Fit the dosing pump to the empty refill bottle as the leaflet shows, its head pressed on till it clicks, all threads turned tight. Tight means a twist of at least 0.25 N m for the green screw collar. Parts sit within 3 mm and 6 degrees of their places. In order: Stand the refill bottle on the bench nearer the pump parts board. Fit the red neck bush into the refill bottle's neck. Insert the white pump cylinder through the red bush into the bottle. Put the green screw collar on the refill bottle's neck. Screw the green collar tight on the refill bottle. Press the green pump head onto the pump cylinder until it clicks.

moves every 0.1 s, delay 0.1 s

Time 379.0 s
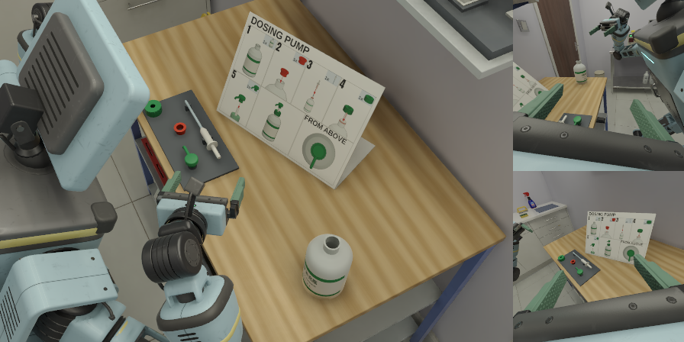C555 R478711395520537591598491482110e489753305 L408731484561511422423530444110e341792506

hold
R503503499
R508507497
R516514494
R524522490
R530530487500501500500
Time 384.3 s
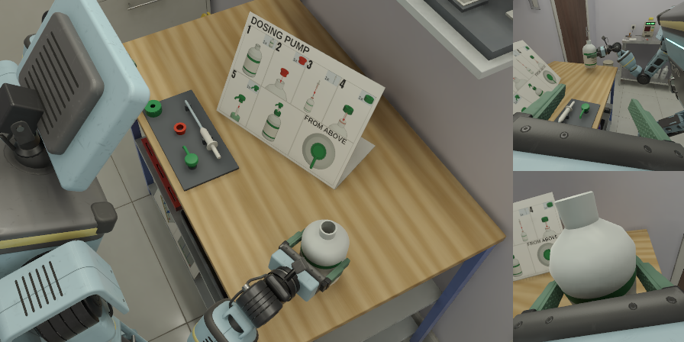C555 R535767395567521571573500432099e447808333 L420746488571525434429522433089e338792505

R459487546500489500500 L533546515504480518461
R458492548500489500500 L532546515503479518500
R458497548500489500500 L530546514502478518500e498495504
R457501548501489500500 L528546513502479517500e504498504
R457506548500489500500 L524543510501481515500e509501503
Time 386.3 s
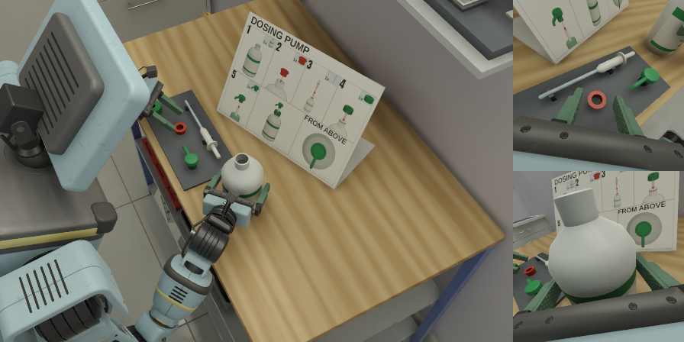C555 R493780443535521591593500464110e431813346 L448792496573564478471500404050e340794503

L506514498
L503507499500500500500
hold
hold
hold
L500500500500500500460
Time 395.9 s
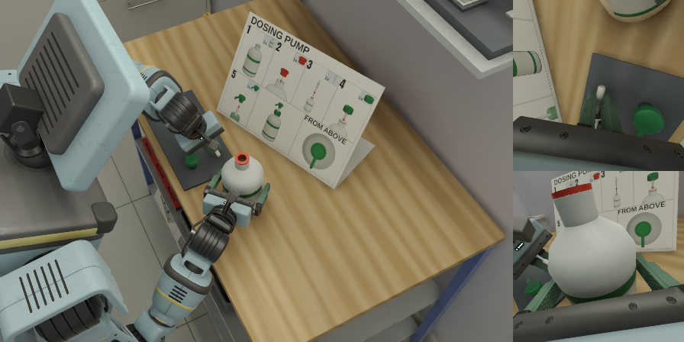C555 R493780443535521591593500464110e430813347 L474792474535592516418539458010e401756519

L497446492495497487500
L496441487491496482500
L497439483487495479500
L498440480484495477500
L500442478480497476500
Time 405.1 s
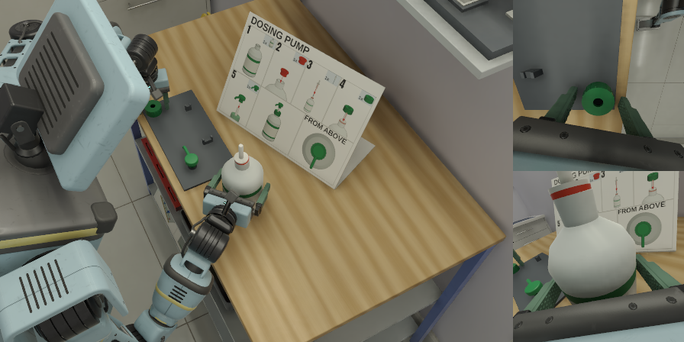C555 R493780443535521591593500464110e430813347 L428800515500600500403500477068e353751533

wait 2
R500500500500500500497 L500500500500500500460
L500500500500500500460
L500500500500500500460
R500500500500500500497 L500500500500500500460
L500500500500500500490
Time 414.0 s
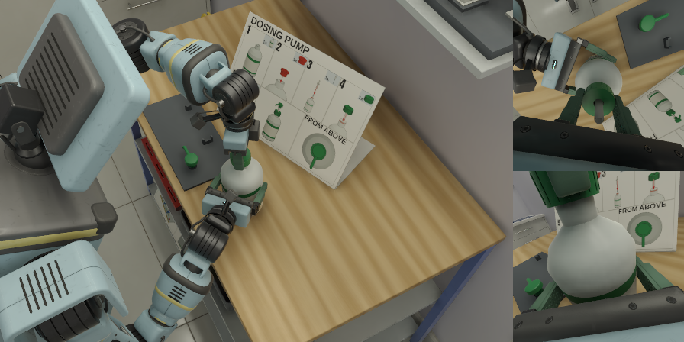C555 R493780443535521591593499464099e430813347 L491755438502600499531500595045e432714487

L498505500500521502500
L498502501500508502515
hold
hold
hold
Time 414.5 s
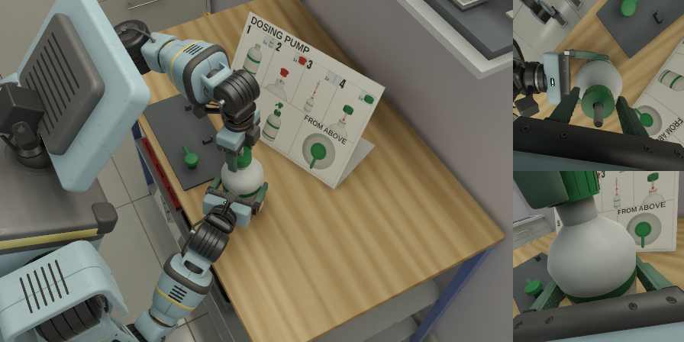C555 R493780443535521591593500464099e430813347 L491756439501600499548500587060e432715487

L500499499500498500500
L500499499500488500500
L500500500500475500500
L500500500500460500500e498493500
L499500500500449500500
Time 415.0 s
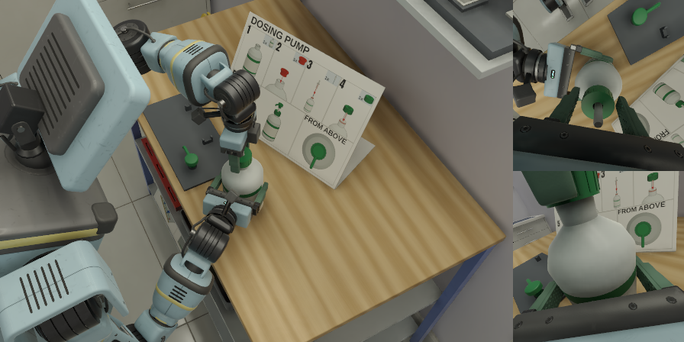C555 R493780443535521591593500464099e430813347 L491756438501600500513500599060e431714487

L499500499500444500500
L500500499500442500500
L500500499500442500500
L500500499500443500500
L500500499500443500500
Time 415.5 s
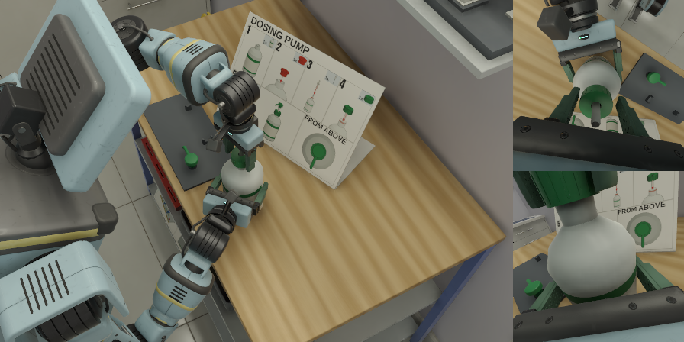C555 R493780443535521591593500464099e431813347 L491756438500600501419500558060e431711486

L500500499500443500500
L501500499499443500500e498492499
L501500499499442499500
L501500500500442499500
L500501500500443500500
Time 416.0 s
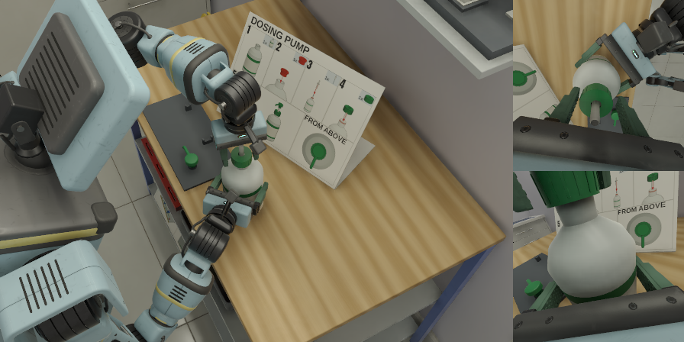C555 R493780443535521591593500464099e430813347 L491756438500600501411500454060e431708486

L501499500500443500500
L501500500500443500500
L500500500500443500500
L500500501500442500500e497490498
L500499501500442500500
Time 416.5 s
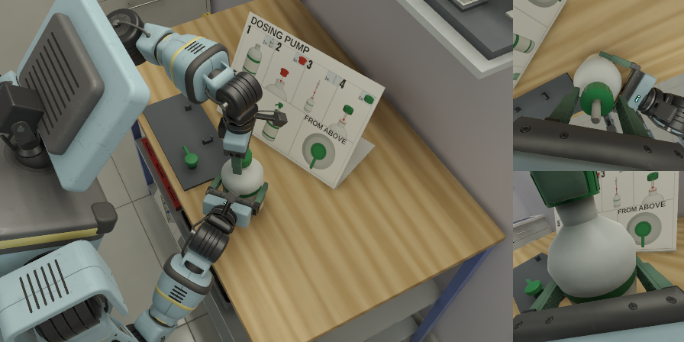C555 R493780443535521591593500464099e430813347 L491756438499600500500500400060e430704484

L501499500500443499500
L500500500500443499500
L500500501500443500500
L500500501500443500500
L500500501500444500500
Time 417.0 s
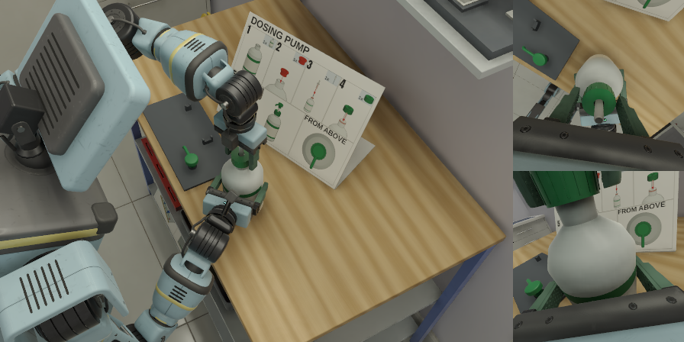C555 R493780443535521591593500464099e430813347 L491756438500600500589500454060e429699483

L499500500500452500500e496489497
L499500500500463500500
L500500500500480500500
L500501500500494500500
hold
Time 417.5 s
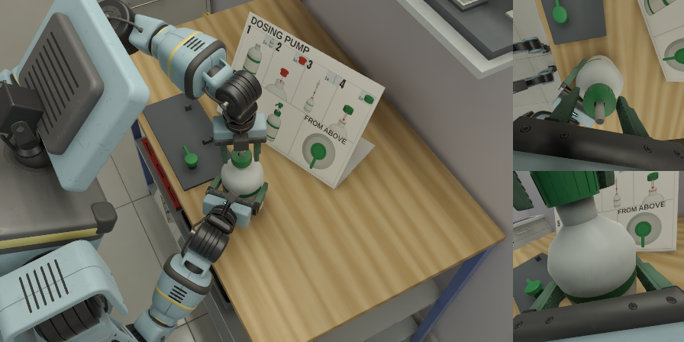C555 R493780443535521591593500464099e430813347 L491756438500600500600500508060e428696482

hold
L500499500500500500460
L500500500500500500460
L500500500500500500460
L499500500500500500490
L499501500500507500490
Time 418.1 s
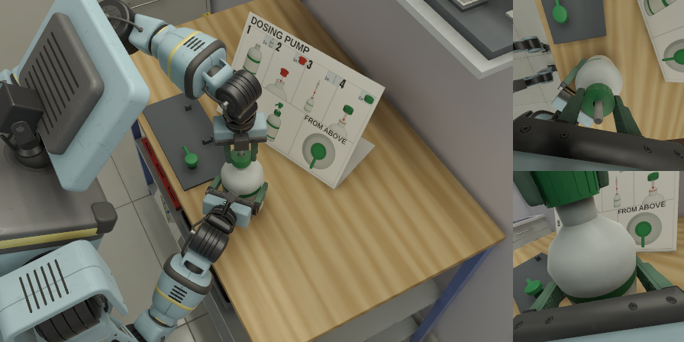C555 R493780443535521591593500464099e430813347 L491756438500600500600500509045e427696482

L500502500500518500490
L500502500500533501500
L500502500500547501500
L500502500500555500500
L500502500500557500500
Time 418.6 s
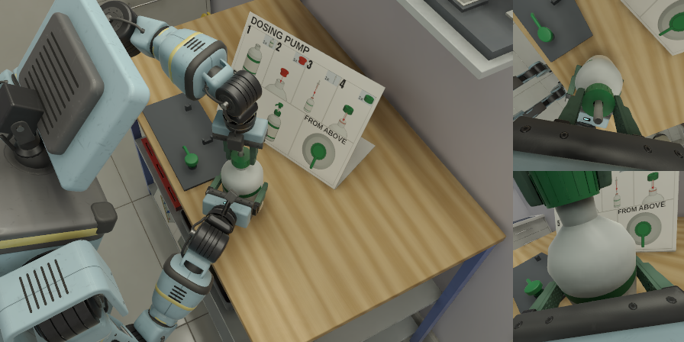C555 R493780443535521591593500464099e430813347 L491756438500600501588500453045e429700483

L500502500499558500500
L500502500499558501500
L500502499499558501500
L499502499499558500500e501508504
L499502499499558500500
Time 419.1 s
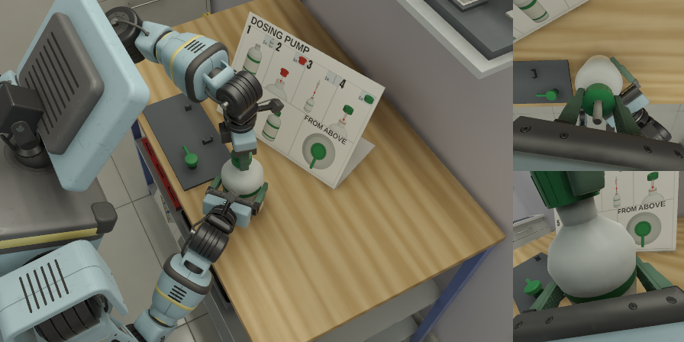C555 R493780443535521591593500464099e430813347 L492756438500600501499501400045e430704485

L499502499499558501500
L499502499499558501500
L499502499499558501500
L498502499500558501500
L498502499500558502500
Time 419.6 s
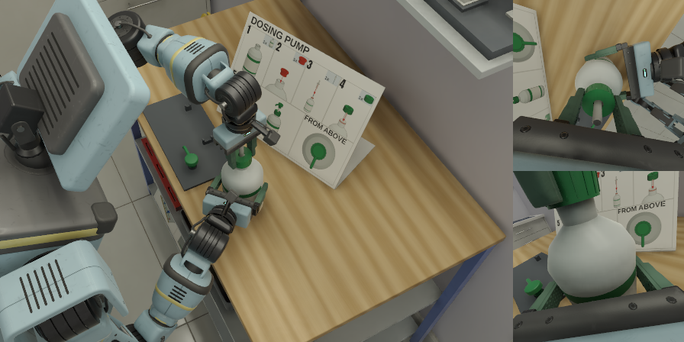C555 R493780443535521591593500464099e430813347 L492756438501600501411501455045e431709486

L498502499500558502500e501504500
L498502500500558502500
L498502500500558502500
L498502500500558502500
L498502500501558502500
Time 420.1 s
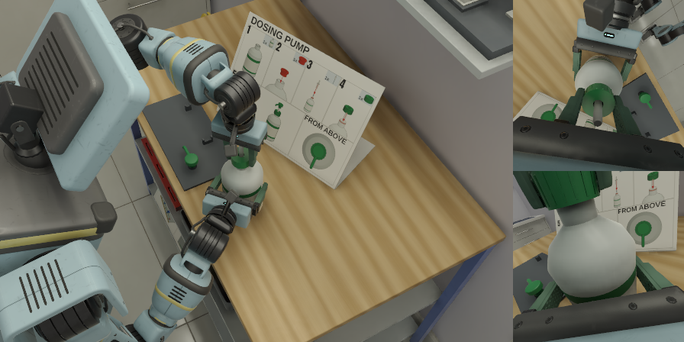C555 R493780443535521591593500464099e430812347 L491756438501600500419501559045e431712487

L498502500501558502500
L498502501501558502500
L499502501501558502500
L499502501501553502500
L499502501501544501500
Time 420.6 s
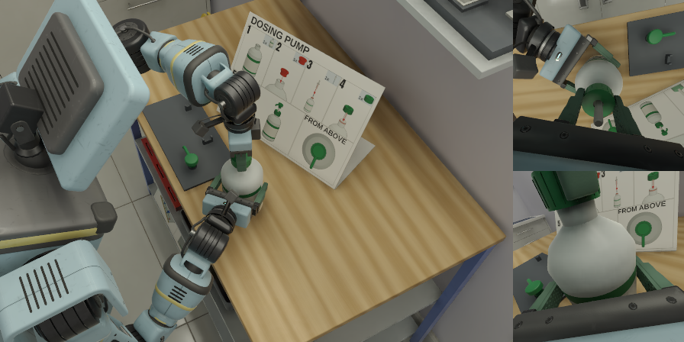C555 R493780443535521591593500464099e430812347 L491756438501600499515500599045e432715487

L499502501501529501500
L499501501501513501500
L499501500501504501515
hold
hold
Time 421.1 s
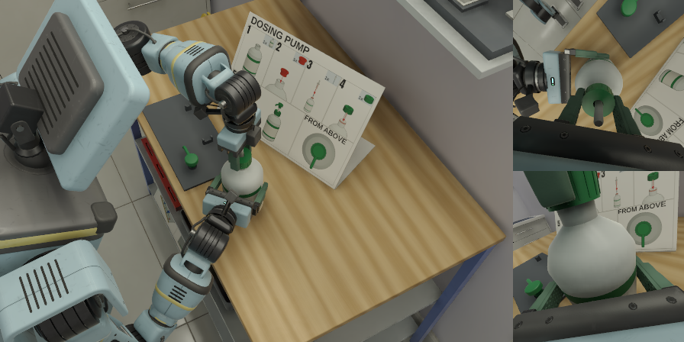C555 R493780443535521591593500464099e430812347 L491756438500600500549500587055e432715487

hold
L500499500500493500500
L500499500500481500500
L500500500500467500500
L500500500500454500500e498493500
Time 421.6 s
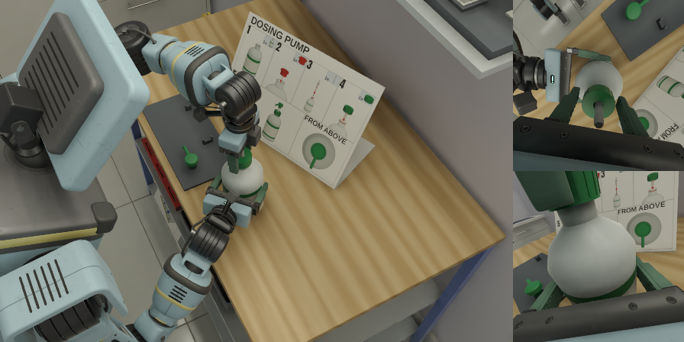C555 R493780443535521591593500464099e430812347 L491756438500600500530500595060e432715487

L500500500500446500500
L500499500500443500500
L500500499500442500500
L500500499500442500500
L500500500500443500500
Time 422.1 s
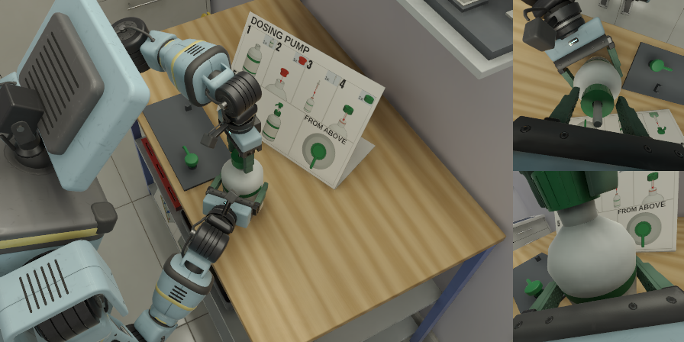C555 R493780443535521591593500464099e430813347 L491757438500600500433499574060e432712486

L501500500500443500500
L501500500500443499500
L500500500500443499500e498492500
L500500500500442500500
L500499500500442500500
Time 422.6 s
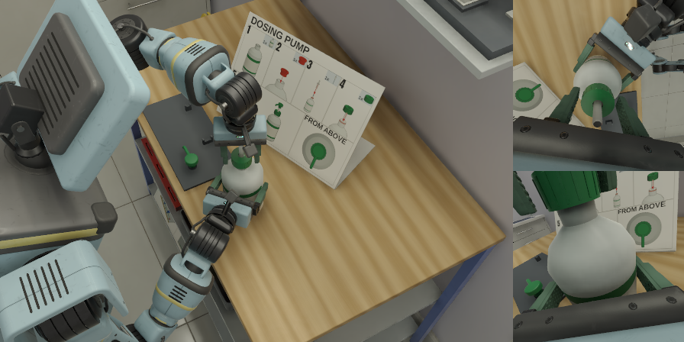C555 R493780443535521591593500464099e430813347 L491757438500600500403500475060e431709486

L501499500500443500500
L500500500500443500500
L500501500500443500500e497491499
L500500500500443499500
L500499500500442499500
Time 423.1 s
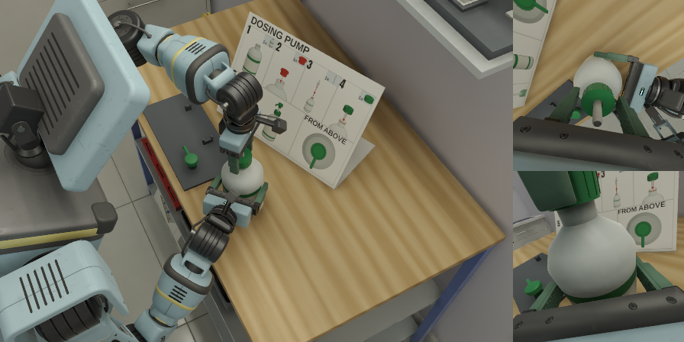C555 R493780443535521591593500464099e430813347 L492757438500600500478500402060e430704485

L500500501500442500500
L500499501500443500500
L500500500500443500500
L499500500499443500500e497489497
L499500500500443500500
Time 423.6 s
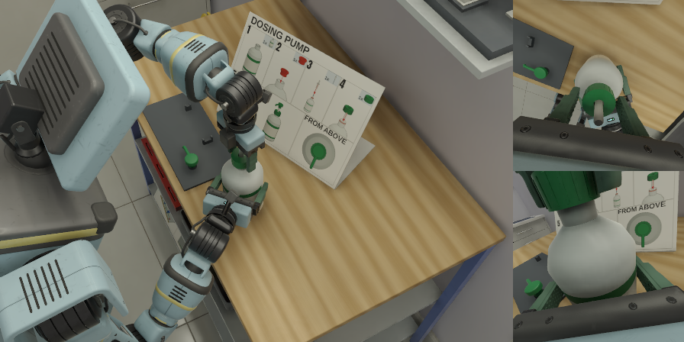C555 R493780443535521591593500464099e430813347 L491757438500600500577500436060e429700484

L500500500500448500500
L500500500500457500500
L500500500500471500500
L500500500500487500500
hold
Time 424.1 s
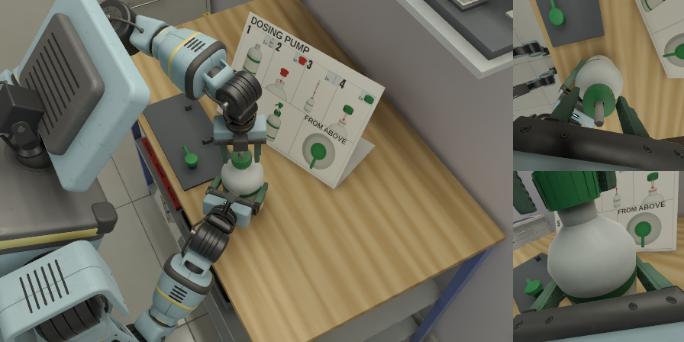C555 R493780443535521591593500464099e430813347 L491757438500600500600500508060e428697482

hold
L499499499
L499498499500501500460
L499499499500501500460
L500500499500500500460
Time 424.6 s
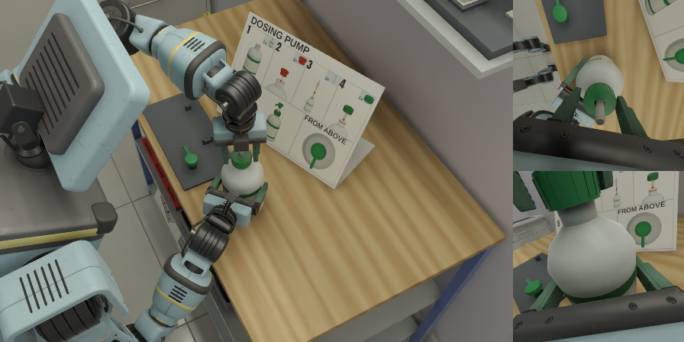C555 R493780443535521591593500464099e430813347 L491756438500600500600500508046e428696482

L500500500500500500490
L500500500500502500490
L500501500500512500490
L499502500500525500500
L499502500500540500500
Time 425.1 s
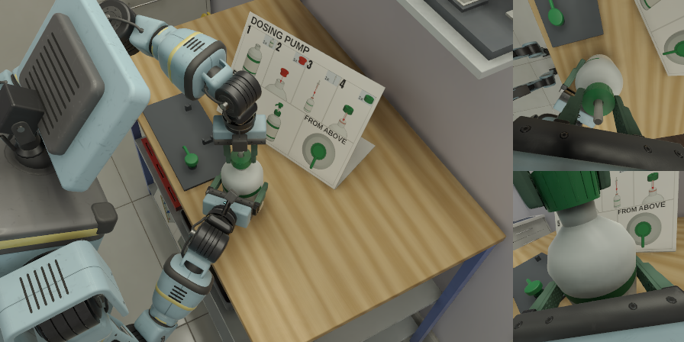C555 R493780443535521591593499464099e430813347 L491756438500600500599500489046e428697483

L500502500500552500500
L500502500500557500500
L500502500499558500500
L500502500499558500500
L500502500499558500500e501507504
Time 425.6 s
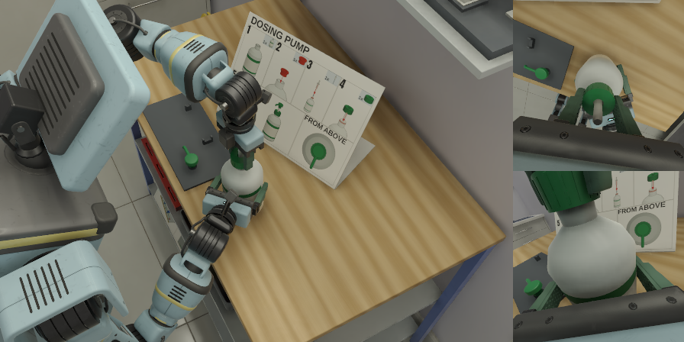C555 R493780443535521591593499464099e430813347 L491756438500600501541501409046e430703484

L499502499499558500500
L499502499499558501500
L499502499499558501500
L499502499499558501500
L499502499499558501500
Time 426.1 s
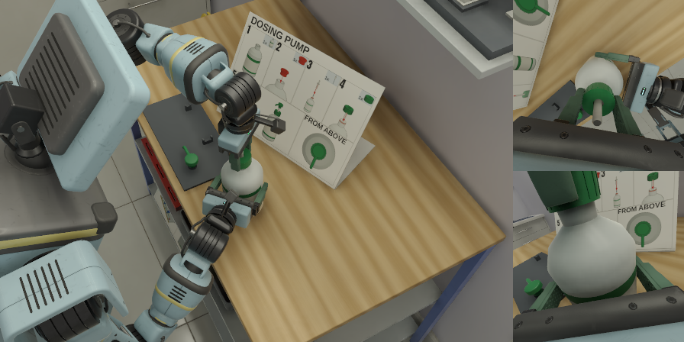C555 R493780443535521591593499464099e430813347 L491756438501600502437502422046e430707485

L499502499499558502500
L499502499499558502500
L498502499499558502500
L498502499499558502500
L498502499500557502500e502504499
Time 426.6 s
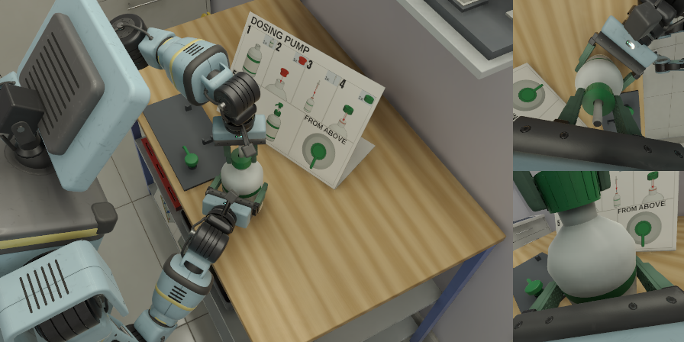C555 R493780443535521591593500464099e430813347 L492757438502600501402502520046e431711487

L498502499500557503500
L498502500500558503500
L498502500501558502500
L498501500501558502500
L498502500501558502500
